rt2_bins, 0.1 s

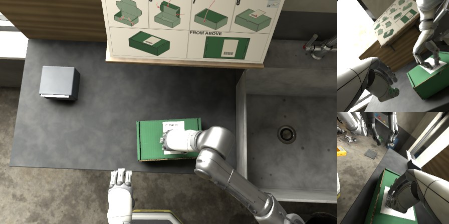R 581 -112 85, -2 3 -100, 20 98 2, 12, tips 16 37 134, 25 65 136, 6 65 135, -11 65 131. L 474 39 160, 50 7 -87, -86 -8 -50, 16, tips 16 -34 134, 24 -66 136, 6 -67 135, -11 -67 131. Base. Camera 500 -84 1079, 20 0 -98, 1 -100 1

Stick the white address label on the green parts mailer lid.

0 126 128 128 128 128 128 222 128 128 128 128 128 128 128 128 128 128 128 128 128 128 128 128 128 128 214 128 128 128 128 128 128 128 128 128 128 128 128 128 128 128
